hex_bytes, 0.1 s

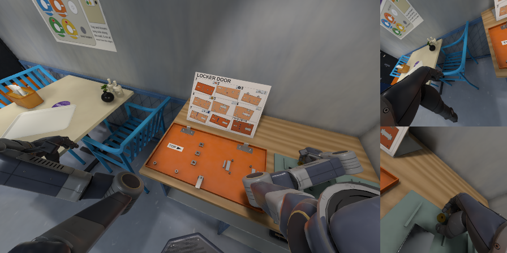R 547 641 354, 0 100 0, 38 0 93, 19, tips 15 23 124, 15 71 125, 6 43 74, -10 40 66, -22 39 60. L -424 445 260, 0 100 0, 19 0 -98, 96, tips 15 12 123, 21 -106 124, 4 -106 125, -13 -107 122, -28 -104 102. Base. Camera 668, 0 73 68, 100 0 0

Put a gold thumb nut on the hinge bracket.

800800800800800800E74800800800800800800800800800800800800800800800800800800800800800000800800800800800800800800800800800800800800800800800800
